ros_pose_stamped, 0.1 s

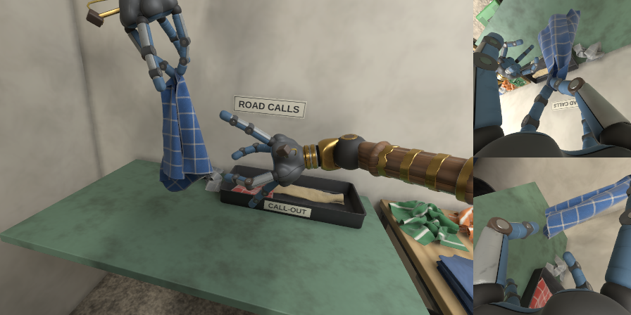R 516 -55 236, -2 96 -28, 97 9 24, 74, tips 0 -47 179, 146 0 158, 0 47 179, -143 0 160. L 508 107 469, 30 -30 -91, -13 93 -35, 0, tips 0 8 179, 116 0 177, 0 -11 179, -116 0 177. Base. Camera -42 -196 485, 90 22 -36, 26 -96 6
right_pose: {position: {x: 0.5163, y: -0.0548, z: 0.2360}, orientation: {x: -0.481, y: -0.639, z: -0.471, w: 0.372}}
right_gripper: {position: 0.0743}
right_thumb: {thumb_x: 0.0000, thumb_y: -0.0470, thumb_z: 0.1791}
right_index: {index_x: 0.1456, index_y: 0.0000, index_z: 0.1577}
right_middle: {middle_x: -0.0002, middle_y: 0.0469, middle_z: 0.1787}
right_ring: {ring_x: -0.1433, ring_y: 0.0000, ring_z: 0.1600}
left_pose: {position: {x: 0.5081, y: 0.1068, z: 0.4688}, orientation: {x: -0.088, y: 0.973, z: -0.165, w: 0.139}}
left_gripper: {position: 0.0001}
left_thumb: {thumb_x: 0.0000, thumb_y: 0.0084, thumb_z: 0.1791}
left_index: {index_x: 0.1160, index_y: -0.0001, index_z: 0.1771}
left_middle: {middle_x: -0.0004, middle_y: -0.0113, middle_z: 0.1794}
left_ring: {ring_x: -0.1155, ring_y: 0.0001, ring_z: 0.1770}
base: {forward: 0.0000, left: 0.0000, turn_left: 0.000}

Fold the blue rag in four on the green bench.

right_pose: {position: {x: 0.5161, y: -0.0374, z: 0.2351}, orientation: {x: -0.517, y: -0.590, z: -0.461, w: 0.416}}
right_thumb: {thumb_x: 0.0000, thumb_y: -0.0471, thumb_z: 0.1791}
right_index: {index_x: 0.1453, index_y: 0.0000, index_z: 0.1581}
right_middle: {middle_x: -0.0002, middle_y: 0.0470, middle_z: 0.1786}
right_ring: {ring_x: -0.1467, ring_y: 0.0000, ring_z: 0.1572}
left_pose: {position: {x: 0.5081, y: 0.1068, z: 0.4688}, orientation: {x: -0.088, y: 0.972, z: -0.166, w: 0.139}}
left_gripper: {position: 0.0000}
left_thumb: {thumb_x: 0.0000, thumb_y: -0.0033, thumb_z: 0.1723}
left_index: {index_x: 0.1162, index_y: -0.0001, index_z: 0.1772}
left_middle: {middle_x: 0.0002, middle_y: 0.0057, middle_z: 0.1693}
left_ring: {ring_x: -0.1152, ring_y: 0.0001, ring_z: 0.1771}
base: {forward: 0.0000, left: 0.0001, turn_left: 0.000}
